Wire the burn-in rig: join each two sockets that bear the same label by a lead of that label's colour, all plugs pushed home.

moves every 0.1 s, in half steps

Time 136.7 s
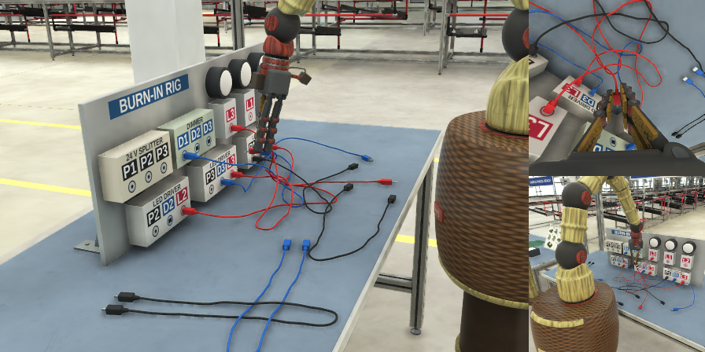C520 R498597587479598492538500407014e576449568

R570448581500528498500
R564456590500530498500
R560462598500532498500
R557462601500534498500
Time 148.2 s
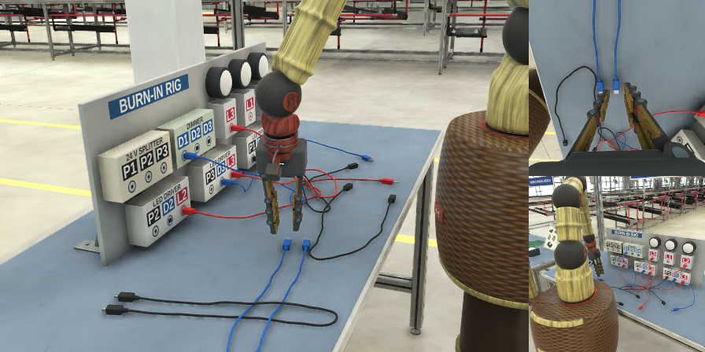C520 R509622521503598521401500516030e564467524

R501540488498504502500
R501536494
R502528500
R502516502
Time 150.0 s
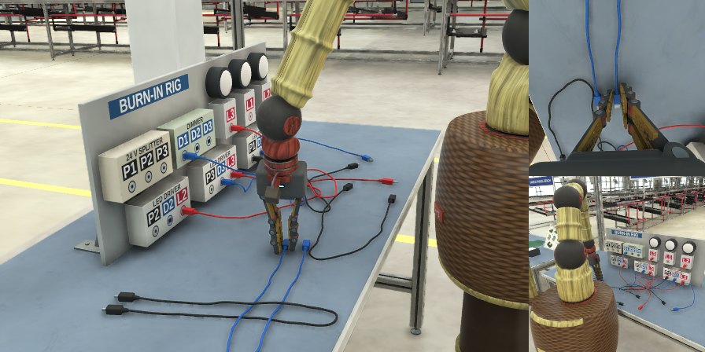C520 R509631519503598520402499518014e560474522

hold
hold
hold
R501472506500498498500
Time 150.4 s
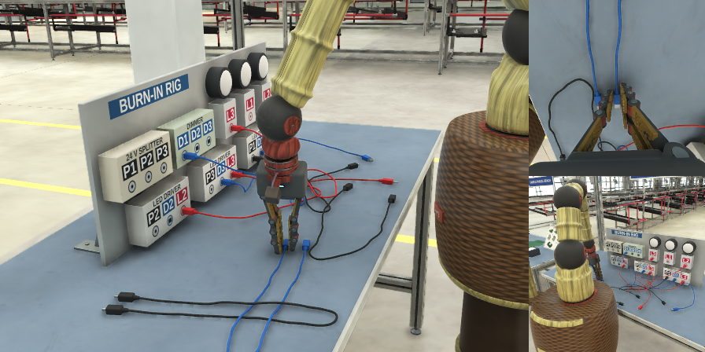C520 R509631519503598520402499518014e560474522

R497444514500492498500
R481420529500478500500
R475418548500462500500
R462420567500446500500
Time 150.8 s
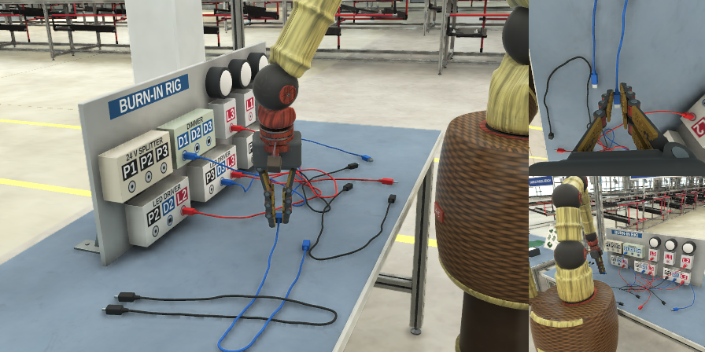C520 R505616525499598520400499499014e565465526

R453424580500436500500
R450430587502430498500
R450432587502428498500
R450434587502426498500
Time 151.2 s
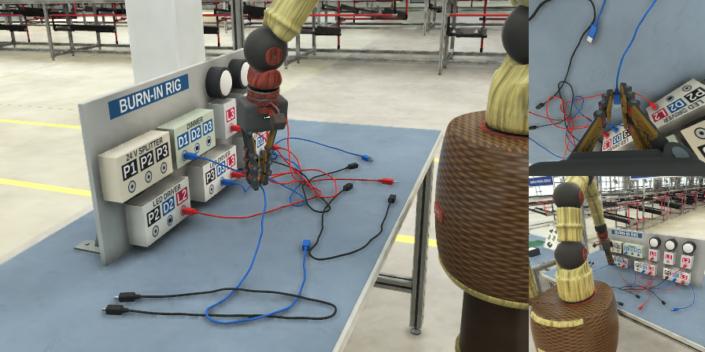C520 R496604540492598518410500457014e570456537

R450432587502426500500
R452434587502428500500
R452440586502430500500
R456462576502438500500
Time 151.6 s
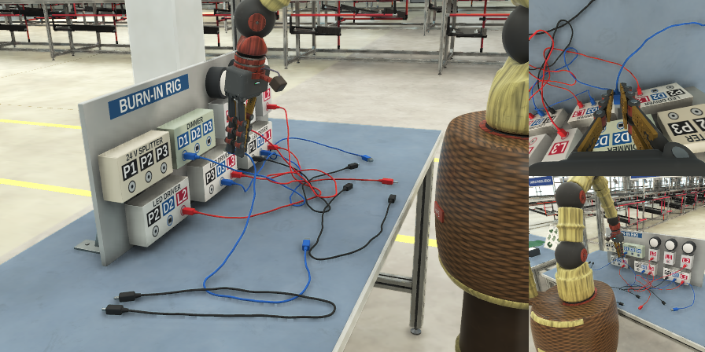C520 R484590560483598511447500415014e573451547

R462488561500450500500
R468514540500470500500
R468524524502488500500
R473518512
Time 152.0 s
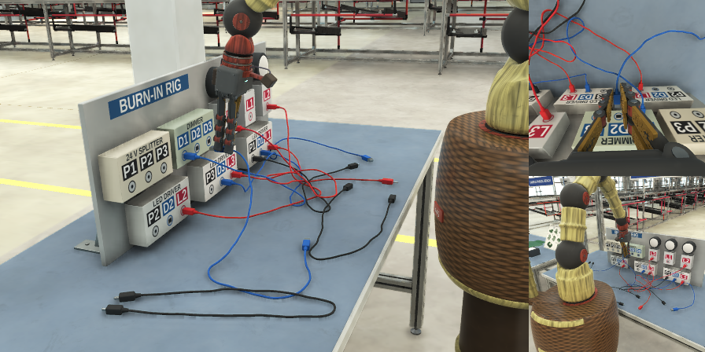C520 R476594568482598507463500407014e568454553

R478504507
R486496507
R490494506
R493496505
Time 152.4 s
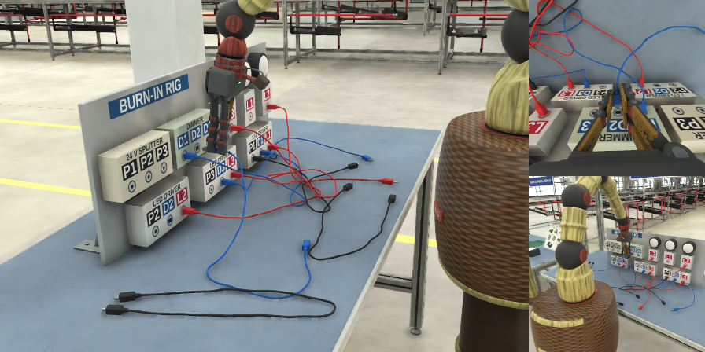C520 R473594569482598508463500407014e565456554

R495498505
R497498503
R498496502
hold
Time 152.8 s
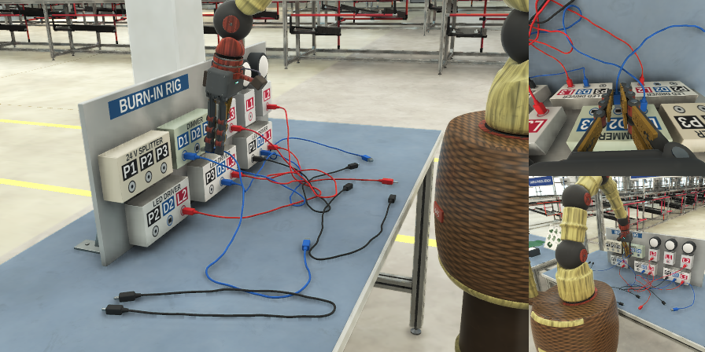C520 R472594569482598508463500407014e564457554

R502496500
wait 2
R500496500
R498496502500498500500
R496494501
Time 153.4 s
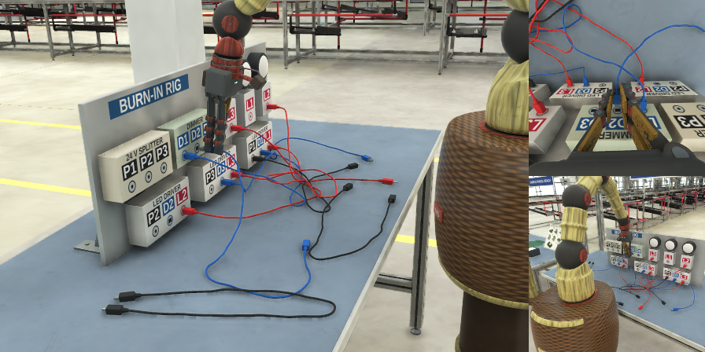C520 R471594569482598508463500407014e564457554

R496494501500498502500
R496496501
R495496503
R493496505
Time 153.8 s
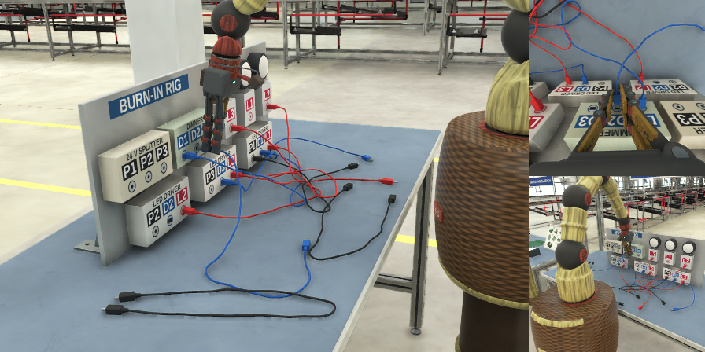C520 R470593570481598507464500407014e563457554

R490496506
R490498506
R488496506
R488496506
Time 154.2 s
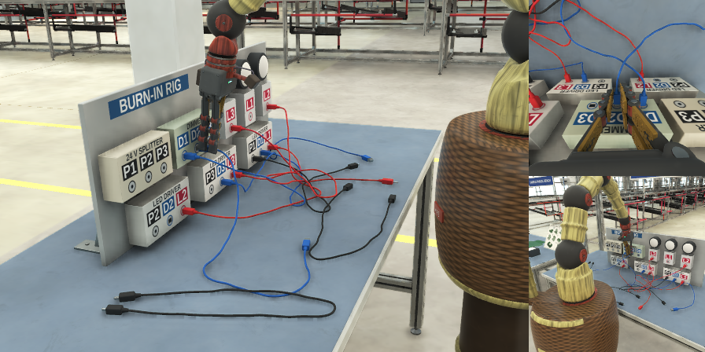C520 R468593570481598507464500407014e562458555

R488496506
R486496507501500504500
R484496509
R482494508
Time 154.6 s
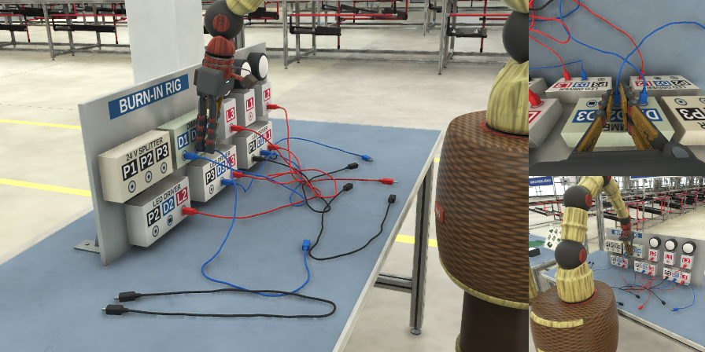C520 R466593571481598507464500407014e561459555

R482494508501500504500
R477494509
R473492512502500509500
R468492513
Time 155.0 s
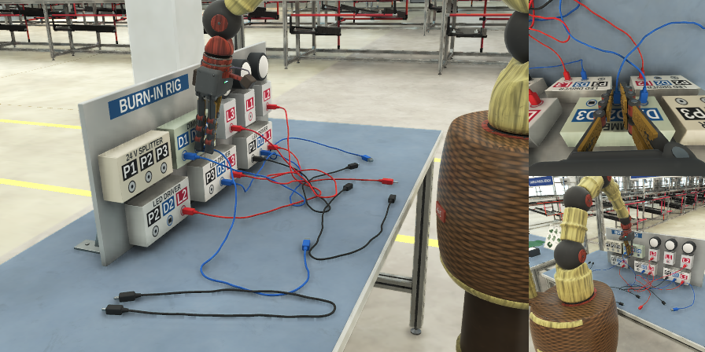C520 R466594571481598507464500407014e559460556

R468490513
R464490514504500511500
R459490517
R499498504500500500500
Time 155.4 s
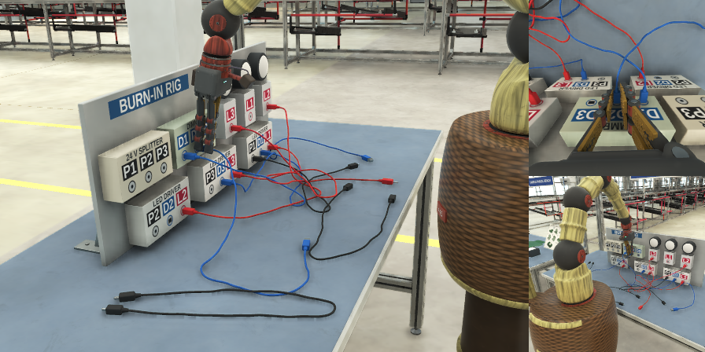C520 R466594571482598507464500407014e558461556

hold
hold
R499498504
hold
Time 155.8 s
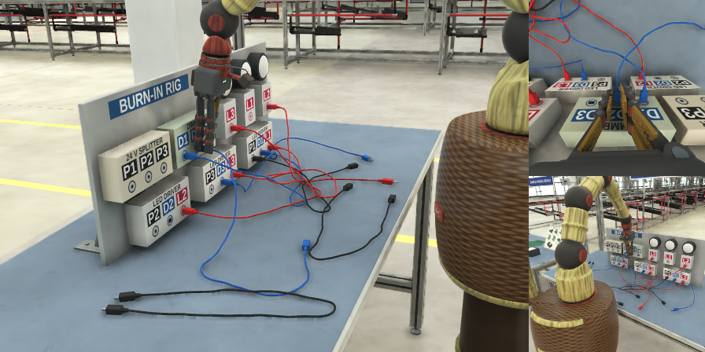C520 R466594571483598507464500407014e559460556

hold
R504496501500500500500
hold
hold
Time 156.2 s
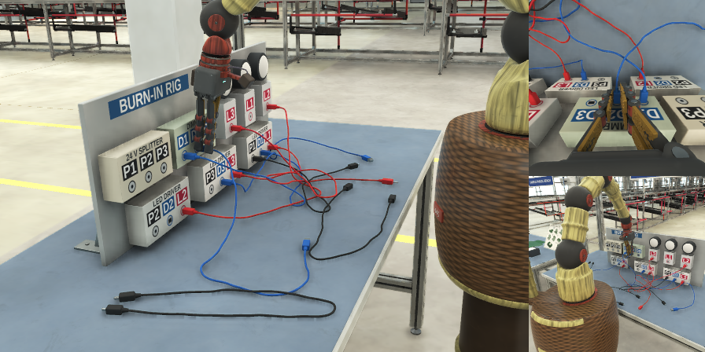C520 R466594571483598507464500407014e560460556

hold
R504496501500500500516
R503498503
R502498502502500502500
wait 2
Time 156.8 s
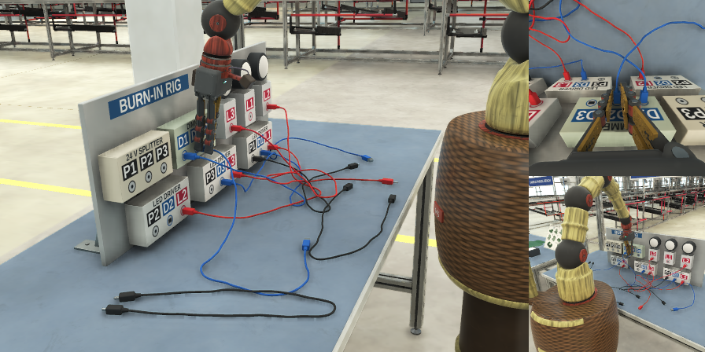C520 R466594571482598507464500407016e560460556

hold
hold
hold
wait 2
R504498499
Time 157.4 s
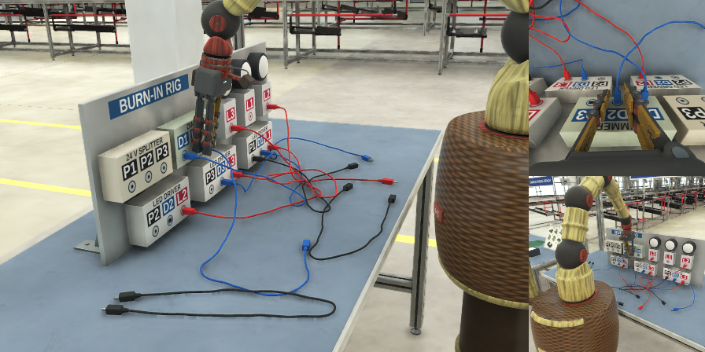C520 R466594572482598507464500407030e560460556

hold
hold
hold
R504494499
R509484498
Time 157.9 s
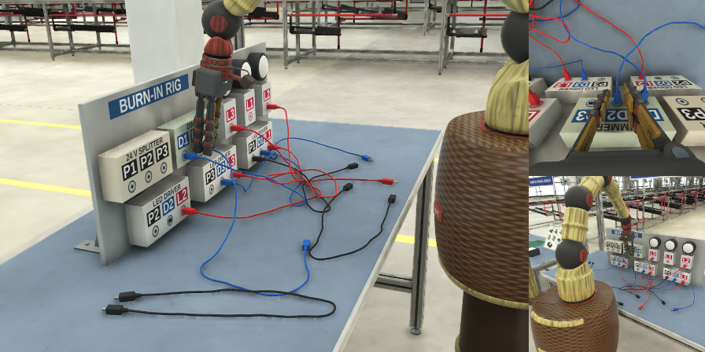C520 R466594571482598507464500407030e560460555

R516470493
R531452482500506500500
R546440467500512500500
R563442449500524500500
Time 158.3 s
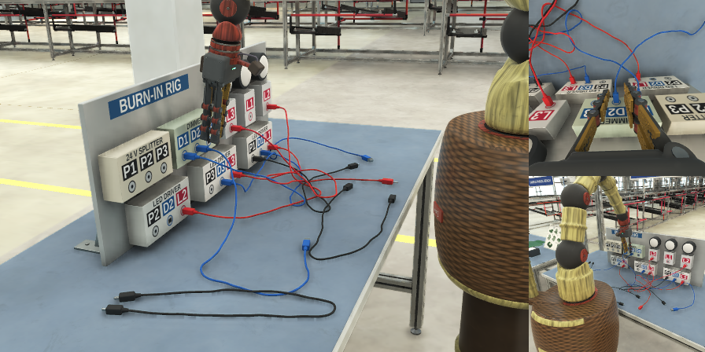C520 R473584567482598508458500409030e567453553

R575458433498536500500
R581492422498548500500
R579520421500556500500
R578546425500560500500
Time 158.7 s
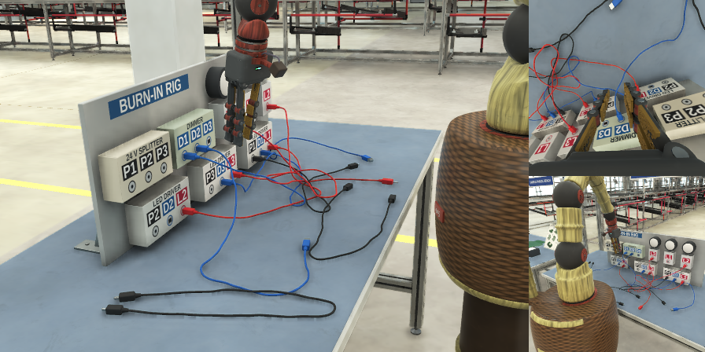C520 R489584551485598514430500429030e577447545

R573558430498562500500
R573564432498562500500
R572564434498564502500
R572564434500564502500
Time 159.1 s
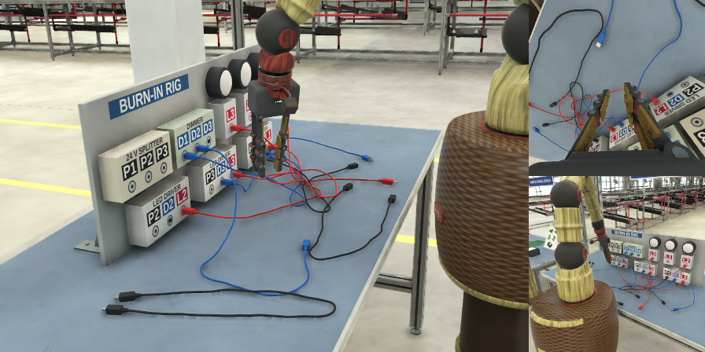C520 R503598537492598519406499465030e577450537

R572564434500562502500
R567564437498558500500
R557560445498552500500
R547554457498542500500
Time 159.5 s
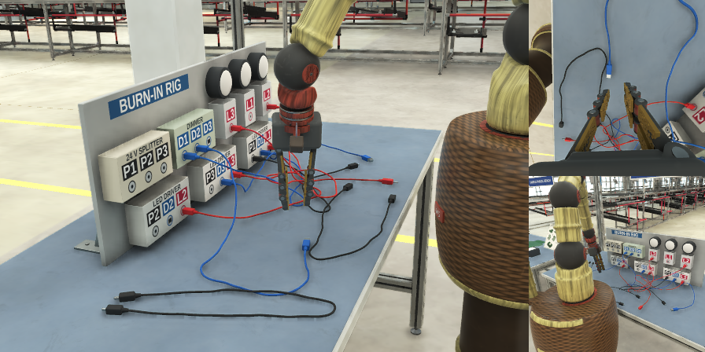C520 R516611525500598522400499504030e574456528

R536548469498530502500
R522536482498518502500
R512524492498510500500
R502512498
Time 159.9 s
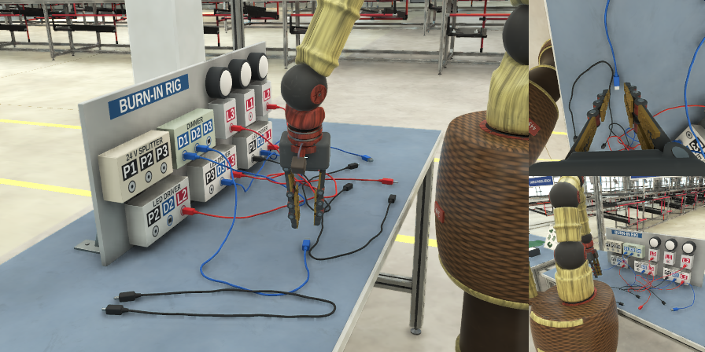C520 R520618521503598521401499516030e572461524

R502506500
R502500502
hold
hold
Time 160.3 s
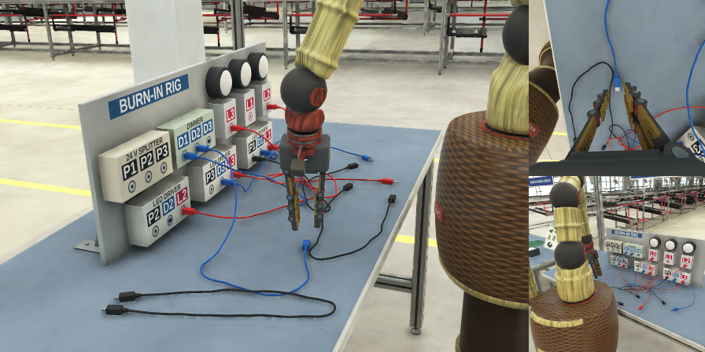C520 R520619521503598521401499516030e571462524

R499508494500498500500
R497522485500496500500
R498536481498496500500
R500540484498496500500
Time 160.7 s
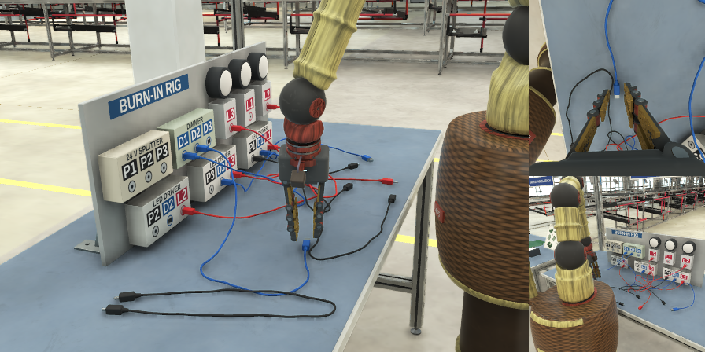C520 R519625518503598521401500514030e568465522

R502536492
R502528498
R502516500
R502510502
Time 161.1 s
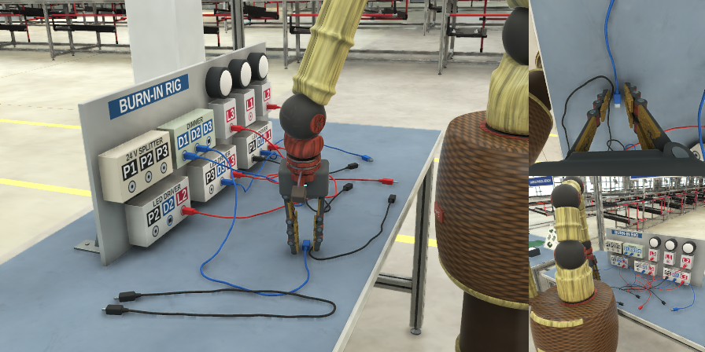C520 R519630517503598520401500513030e565470520

hold
hold
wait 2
R502496502500500500470
R502494502
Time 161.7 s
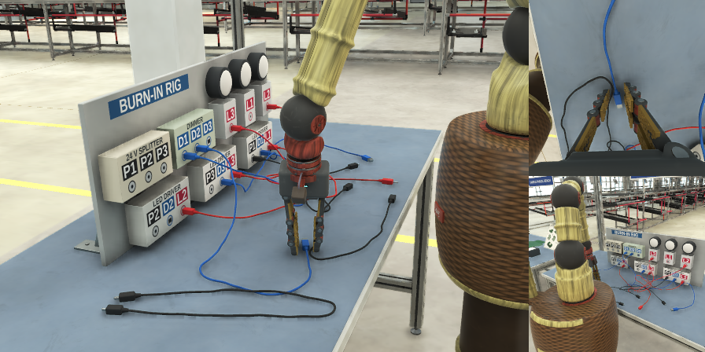C520 R519631517502598520401500513030e565470520

hold
hold
hold
hold
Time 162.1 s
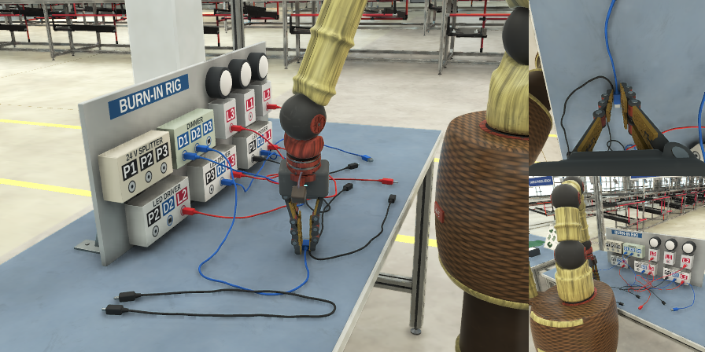C520 R519630517502598520401500513015e565470520

hold
hold
hold
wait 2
R500496500
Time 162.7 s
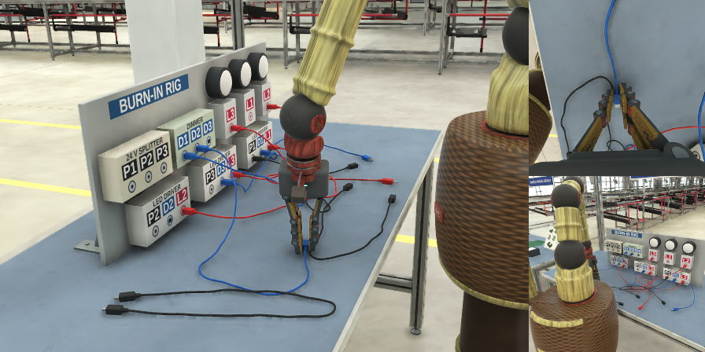C520 R519630517502598520401500513014e565470520

hold
hold
hold
R497472505500490500500
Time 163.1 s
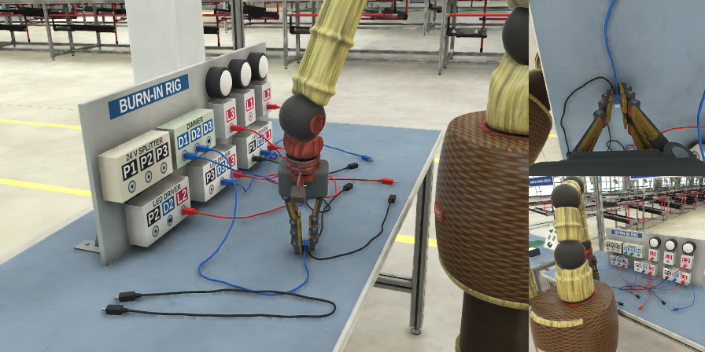C520 R519630517502598520401500513014e565470520

R486450507500478500500
R462442514500462500500
R439456523500448498500
R417476531500438498500
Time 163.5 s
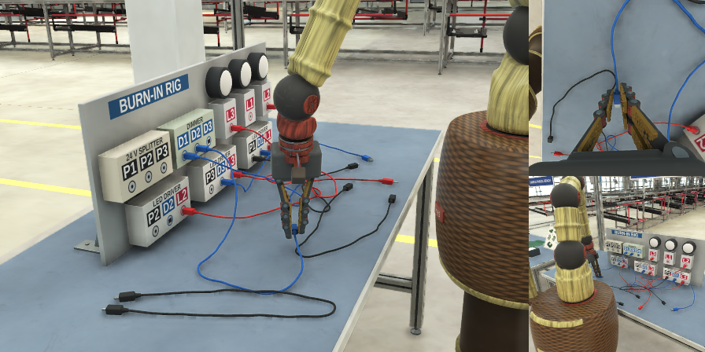C520 R512621519498598520401500488014e567465523

R402490533502432500500
R398498534502430502500
R398498534502430502500
R398500536500430502500
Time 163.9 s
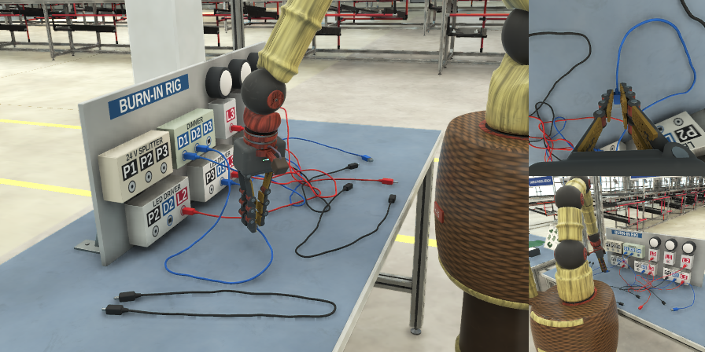C520 R491621526489598517418501443014e559468528

R398502534500430502500
R402504533500434502500
R411506531502442502500
R431506525502458502500
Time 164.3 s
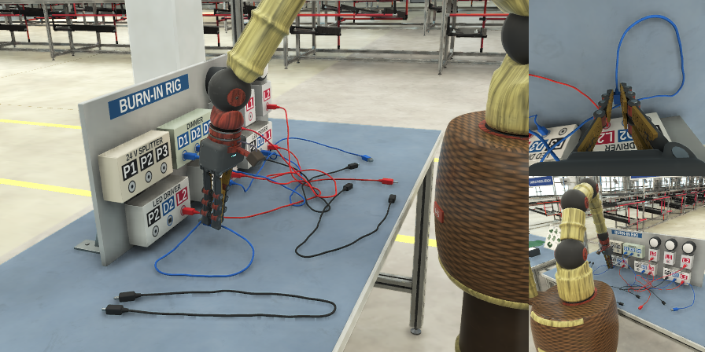C520 R470622532483598510451500413014e550474534

R450508520500472502500
R468502515500486502500
R477500511
R484496509
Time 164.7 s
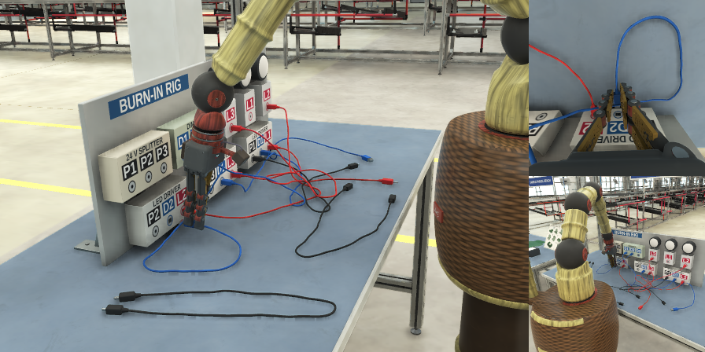C520 R462624536481598508463500407014e546478537

R488498508
R490496506
R495496505
R497496503
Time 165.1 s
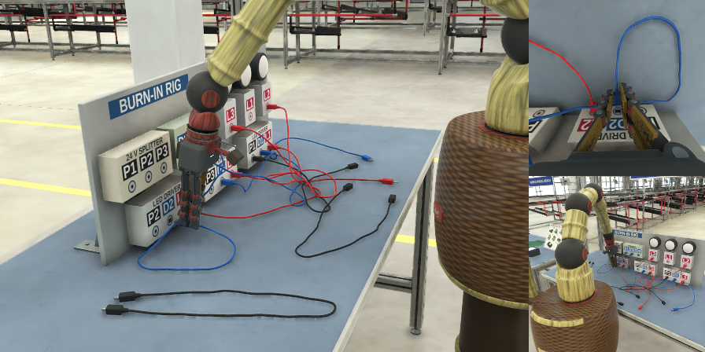C520 R459624537481598508462500407014e545479538

R499496504
R500496502
hold
hold
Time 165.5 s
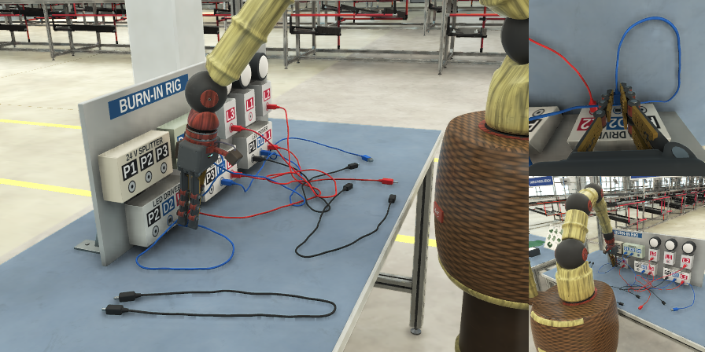C520 R459624537481598508462500407014e545479538

R508500500
R517504496
R524506493
R529504490
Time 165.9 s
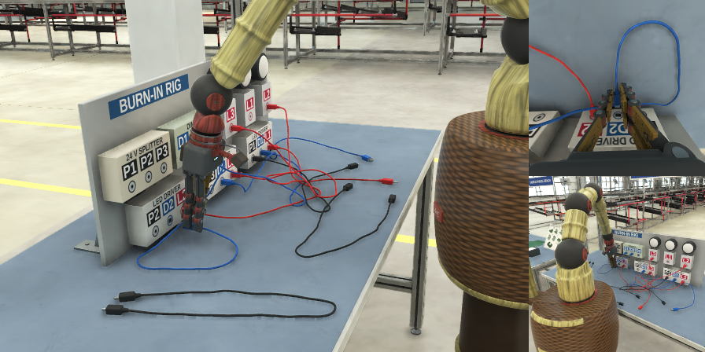C520 R462625536481598508462500407014e546479537

R526502492
R524502493
R515498495
R509496498
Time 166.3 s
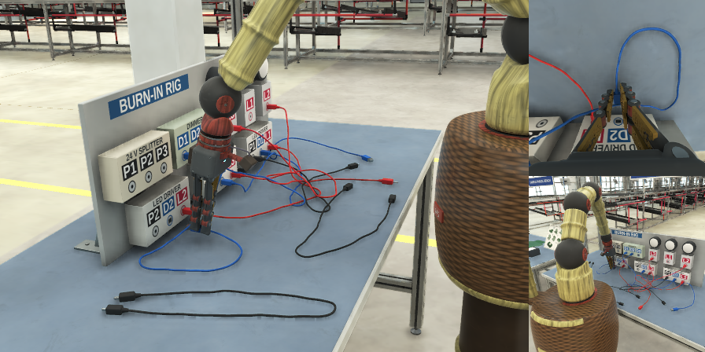C520 R466626534481598508462500407014e547477536

R506496499
hold
hold
hold
R517502496
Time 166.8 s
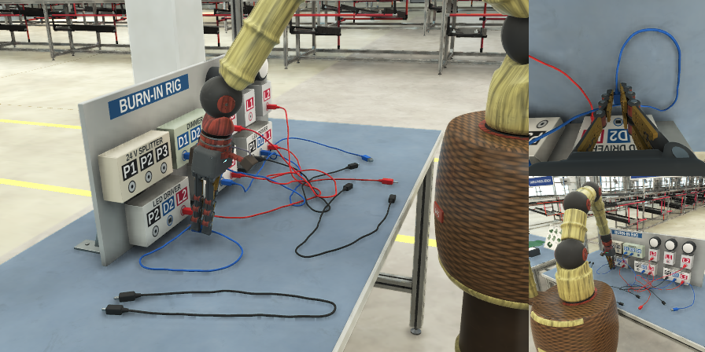C520 R466626534481598508462500407014e547477536

R533506489
R551506481
R558500478
R563496477
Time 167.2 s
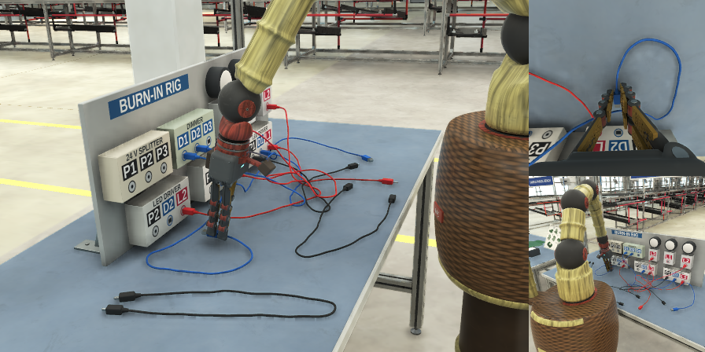C520 R477627529481598508462500407014e551475533

R561496477
R554496479
R544498485
R533498491
